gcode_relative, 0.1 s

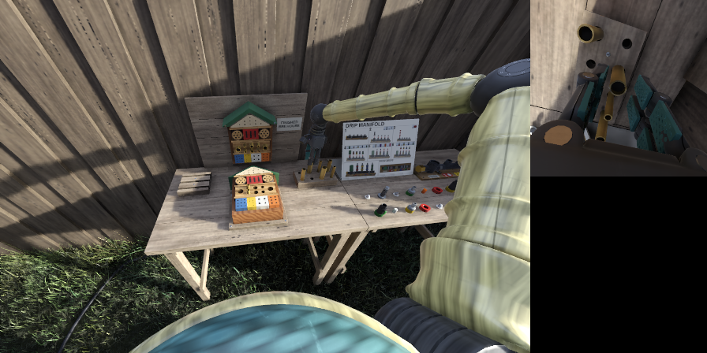R 773 -445 129, 0 0 -100, 99 -14 0, 37. Base. Camera 131 -23 669, 72 -20 -67, -27 -96 0

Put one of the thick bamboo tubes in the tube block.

G91 G1 X0.0 Y0.0 Z-5.3
